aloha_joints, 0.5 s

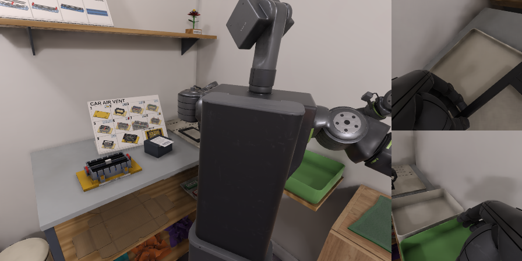R joints -40 68 66 140 106 -73 36, 325 -269 307, -11 51 -85, 98 18 -2, 81, tips 13 -10 103, 18 89 104, 3 90 105, -11 90 102, -24 88 86. L joints 89 2 127 57 -71 -59 -101, 627 380 46, -4 2 -100, -90 44 4, 6, tips 12 -30 104, 20 -48 105, 5 -48 104, -8 -34 48, -18 -34 43. Torso joints 731. Base. Camera -514 -53 578, 85 35 -40, 40 -92 4
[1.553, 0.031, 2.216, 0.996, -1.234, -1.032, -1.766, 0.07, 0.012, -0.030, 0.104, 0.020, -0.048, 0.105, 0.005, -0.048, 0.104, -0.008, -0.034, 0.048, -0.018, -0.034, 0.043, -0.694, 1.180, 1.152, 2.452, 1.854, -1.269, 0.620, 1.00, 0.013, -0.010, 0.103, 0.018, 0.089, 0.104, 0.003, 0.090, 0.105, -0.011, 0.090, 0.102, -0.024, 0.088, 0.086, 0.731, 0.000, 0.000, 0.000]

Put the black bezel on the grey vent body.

[1.558, 0.027, 2.207, 0.996, -1.247, -1.036, -1.749, 0.00, 0.015, -0.050, 0.096, 0.017, -0.039, 0.101, 0.005, -0.040, 0.100, -0.008, -0.035, 0.047, -0.018, -0.035, 0.043, -0.695, 1.180, 1.151, 2.452, 1.854, -1.268, 0.619, 1.00, 0.013, -0.010, 0.103, 0.018, 0.089, 0.104, 0.003, 0.089, 0.105, -0.011, 0.090, 0.102, -0.024, 0.088, 0.086, 0.731, 0.000, 0.000, 0.000]
